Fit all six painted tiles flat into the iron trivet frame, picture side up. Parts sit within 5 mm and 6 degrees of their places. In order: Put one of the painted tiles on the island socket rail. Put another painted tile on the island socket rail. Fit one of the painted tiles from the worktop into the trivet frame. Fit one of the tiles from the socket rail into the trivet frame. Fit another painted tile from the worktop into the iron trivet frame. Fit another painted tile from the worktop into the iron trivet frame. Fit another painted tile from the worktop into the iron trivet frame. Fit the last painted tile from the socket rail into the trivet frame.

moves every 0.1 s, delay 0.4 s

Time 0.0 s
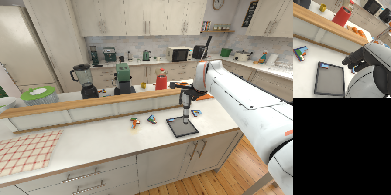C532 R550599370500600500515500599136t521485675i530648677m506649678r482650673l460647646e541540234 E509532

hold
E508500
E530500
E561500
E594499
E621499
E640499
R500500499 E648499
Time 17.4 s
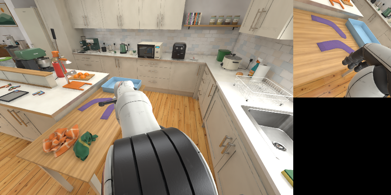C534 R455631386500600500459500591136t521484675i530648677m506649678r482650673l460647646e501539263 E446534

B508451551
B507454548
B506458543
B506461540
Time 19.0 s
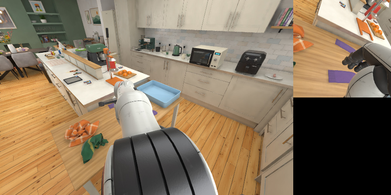C534 R455632386500600500459500591136t521484675i530648677m506649678r482650673l460647646e501539262 E446534

B497484502
B497481502
B496477503
B495473504
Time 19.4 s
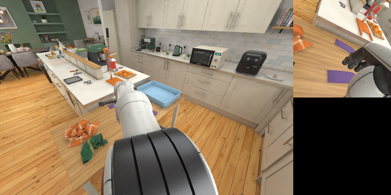C534 R456631386500600500459500591136t521484675i530648677m506649678r482650673l460647646e501539263 E446534

B494470504
B494467505
B493465505
B493462505
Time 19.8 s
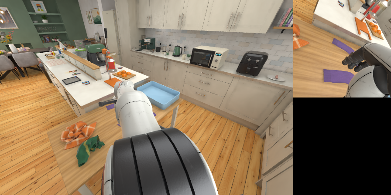C534 R456631386500600500459500591136t521484675i530648677m506649678r482650673l460647646e502539263 E446534

B492458506
B492455507
B491453507
B491450507
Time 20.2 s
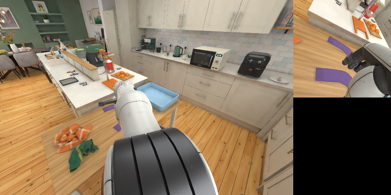C534 R456631386500600500459500591136t521484675i530648677m506649678r482650673l460647646e501539262 E446534

B490448507
B490444508
B489442508
B489440508
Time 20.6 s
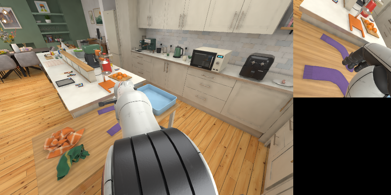C534 R456631386500600500459500591136t521484675i530648677m506649678r482650673l460647646e501539263 E446534

B489439509
B488437509
B488435509
B488432510
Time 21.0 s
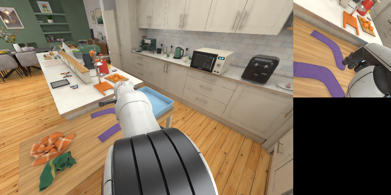C534 R456631386500600500459500591136t521484675i530648677m506649678r482650673l460647646e501539263 E446534

B488432510
B487430510
B486428510
B486428510
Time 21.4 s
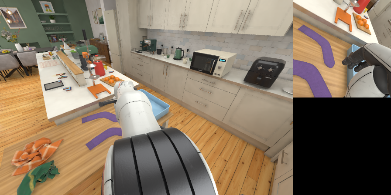C534 R456631386500600500459500591136t521484675i530648677m506649678r482650673l460647646e501539263 E446534

B487427510
B487426510
B487426511
B486425511
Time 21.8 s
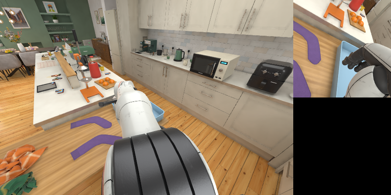C534 R456631386500600500459500591136t521484675i530648677m506649678r482650673l460647646e501539263 E446534

B486426510
B486426510
B487425511
B487426511
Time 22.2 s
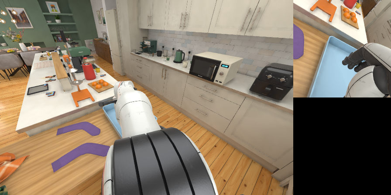C534 R456631386500600500459500591136t521484675i530648677m506649678r482650673l460647646e501539263 E446534

B486426511
B486427510
B487427510
B487427510
